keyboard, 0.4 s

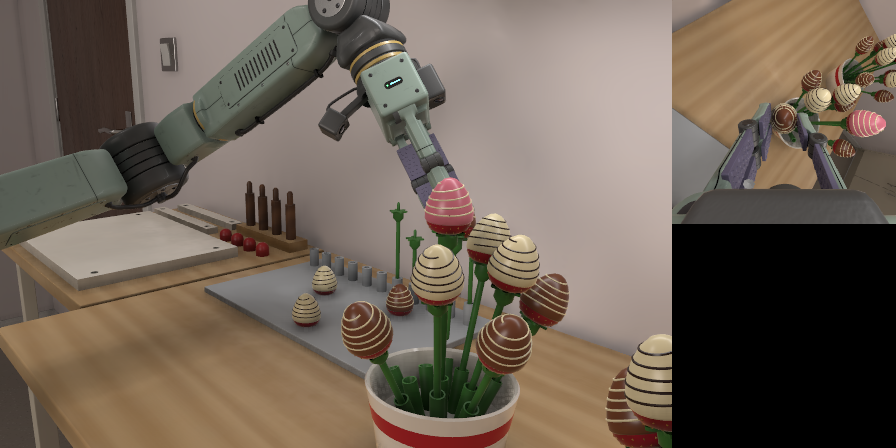R 110 134 634, 39 80 -46, -16 -44 -88, 31. Base. Camera 358, 0 24 97, 100 1 0

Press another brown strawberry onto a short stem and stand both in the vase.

> a3 f17 s8 l1 x4
